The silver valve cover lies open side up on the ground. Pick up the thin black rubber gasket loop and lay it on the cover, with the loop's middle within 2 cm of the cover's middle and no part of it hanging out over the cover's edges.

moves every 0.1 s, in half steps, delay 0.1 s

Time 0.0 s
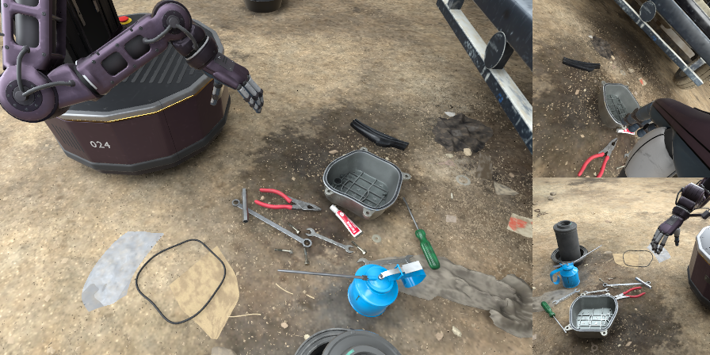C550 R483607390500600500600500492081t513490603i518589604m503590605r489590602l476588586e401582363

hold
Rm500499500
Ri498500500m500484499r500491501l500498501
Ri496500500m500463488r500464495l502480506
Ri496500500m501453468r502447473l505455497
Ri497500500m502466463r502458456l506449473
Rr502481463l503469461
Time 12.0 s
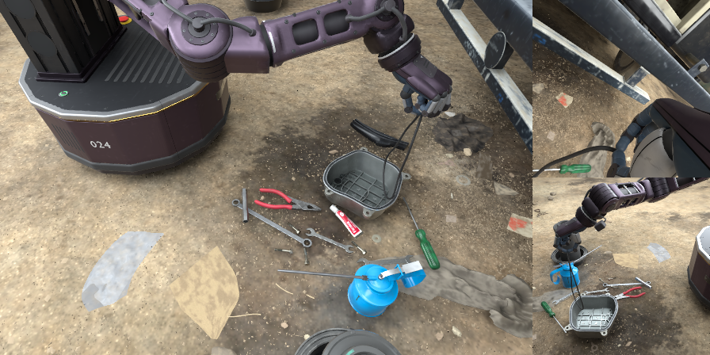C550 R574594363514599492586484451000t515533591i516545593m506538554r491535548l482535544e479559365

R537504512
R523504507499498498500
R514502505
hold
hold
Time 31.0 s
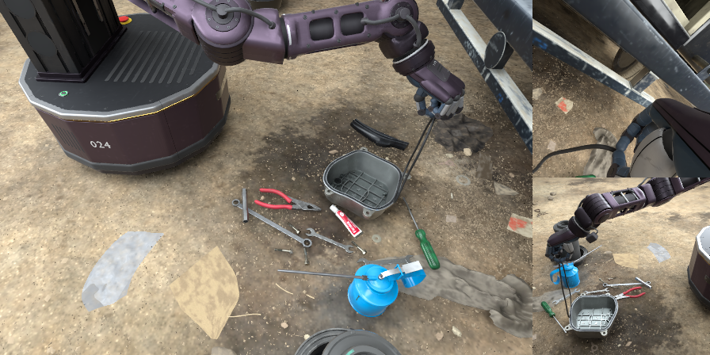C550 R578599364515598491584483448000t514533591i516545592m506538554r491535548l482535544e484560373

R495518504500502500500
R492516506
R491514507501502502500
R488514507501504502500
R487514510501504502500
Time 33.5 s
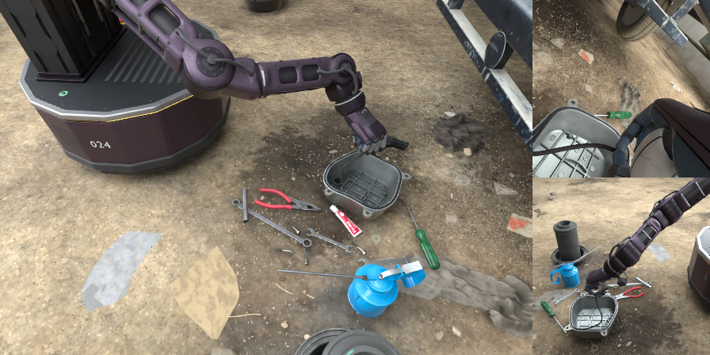C550 R555637380504600496572494431000t514533591i516544592m506538554r491535548l482535544e472581377

R466544524504510505500
R466544524502510503500
R466544524502510503500
R466544524502508503500
R470542520502508503500
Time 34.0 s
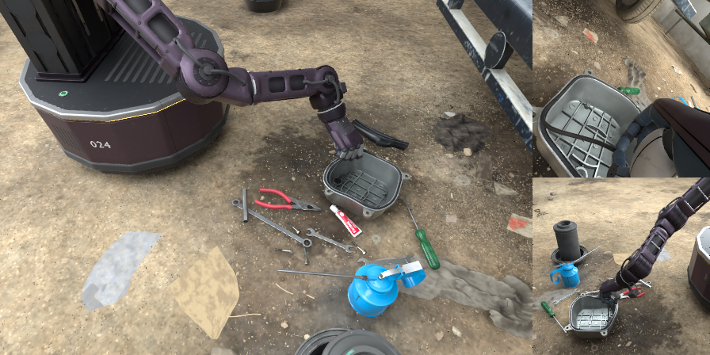C550 R547648386501600498566498425000t514533591i516544592m506538554r491535548l482535544e468587381

R475538517502506503500e494510512
R484526512
R491516507501502502500
R495508504
R498502501500502500500
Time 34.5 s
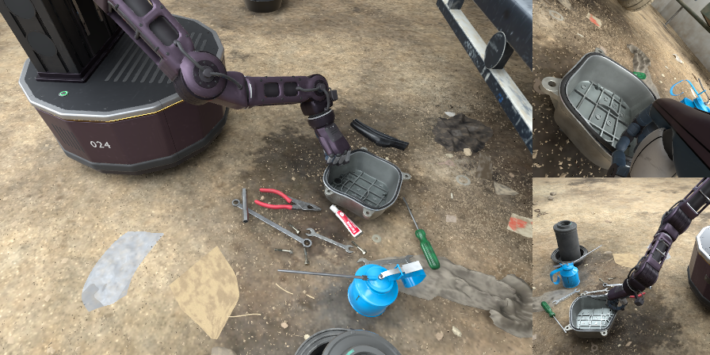C550 R543654389499600500564500423000t514533591i516544592m506538554r491535548l482535544e467588384

hold
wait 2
Rt500501498i500499498m500500502r500500501l500500501
Rt500494499i499507499m500501503l501498503
Rt500489500i499513499m500499504r500500504l500499503
Rt500489501m500500503r500499503
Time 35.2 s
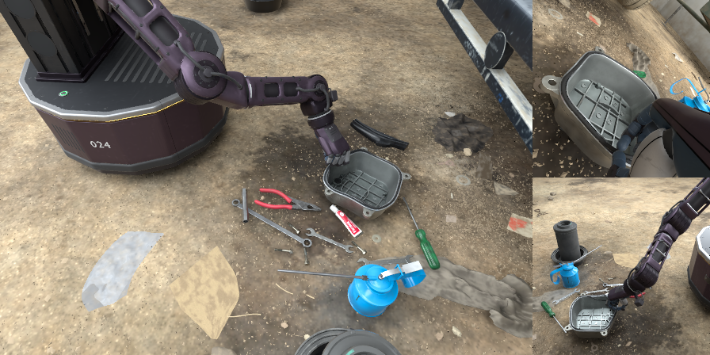C550 R543654389500600500563500423008t514525591i515554591m506537558r491535551l482533546e467588384

Ri499507500m500500504l500500502
Rt500497499m500499504r500500502
Rr500500502
Rl500500501
R500496500r500500502l500500501
R500490500l500500501
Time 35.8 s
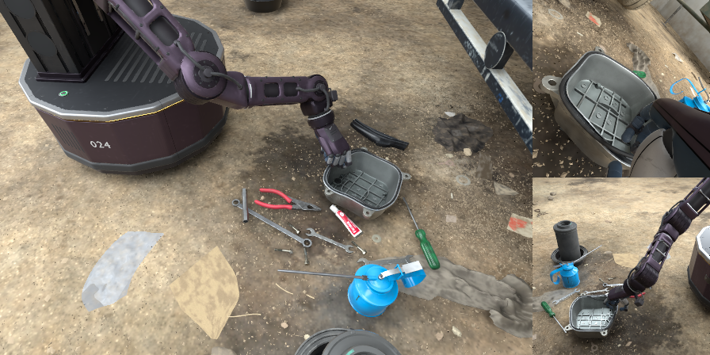C550 R543654389500600500563500423014t514521590i514558591m506536562r491534554l482533548e467588384

R500480500l501500501
R500468500r500499501
R500450500
R501432502l500500501e503482465
R504428505502498499500e526444442
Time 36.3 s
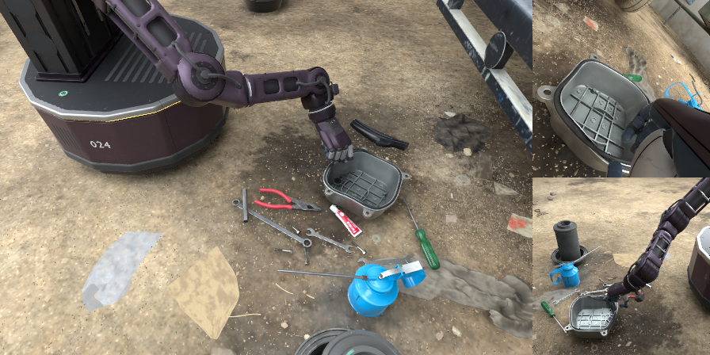C550 R543644389500600500563500423014t514521590i514558591m506536562r491534556l482533550e467587379

R501436502e549406429
R498440497e553392438
R496436495500502503500e547394453
R498430497e540398467
R499436496e527416476
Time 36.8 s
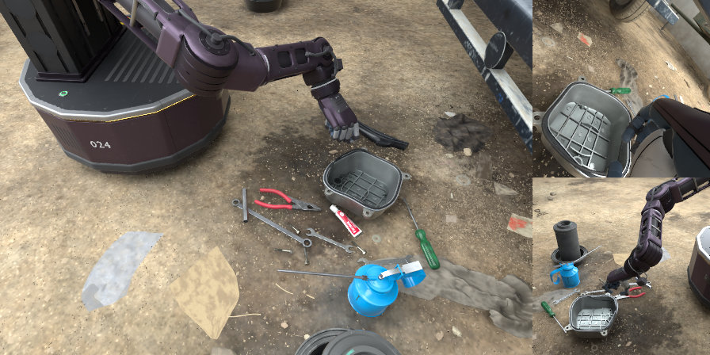C550 R543630389501600500564499423014t514521590i514558591m506536562r491533556l482533550e478563365

R499454498e519440488
R500474500e508468494
Re504486499
R500496500
hold
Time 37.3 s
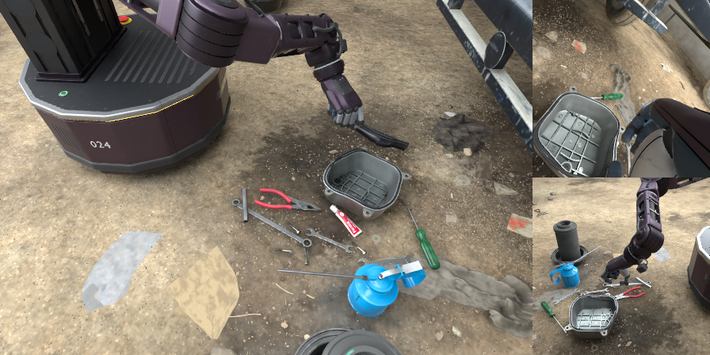C550 R543622389500600500564500423014t514521590i514558591m506536562r491533556l482533550e480554363

hold
hold
hold
hold
hold
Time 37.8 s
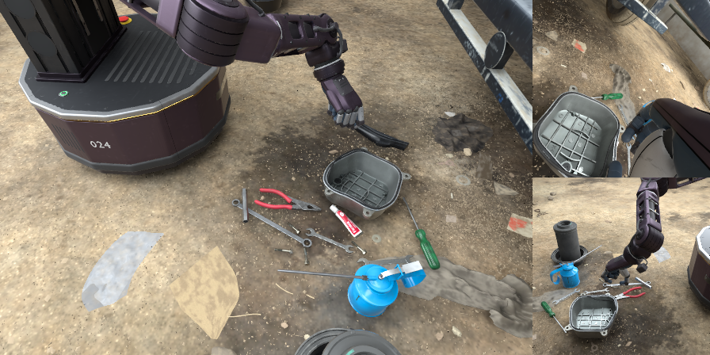C550 R543622389500600500564500423014t514521590i514558591m506536562r491533556l482533550e480554363

hold
hold
hold
hold
hold
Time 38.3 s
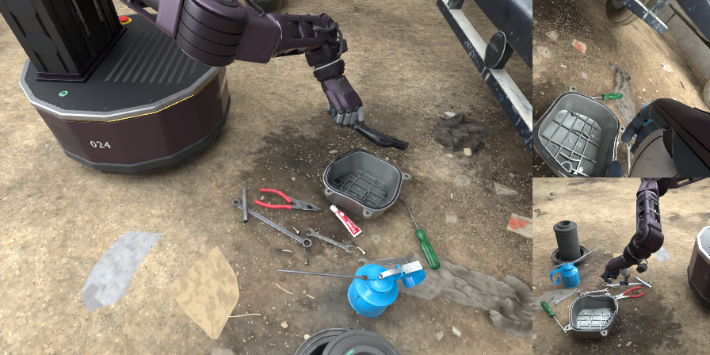C550 R543622389500600500564500423014t514521590i514558591m506536562r491533556l482533550e480554363

done
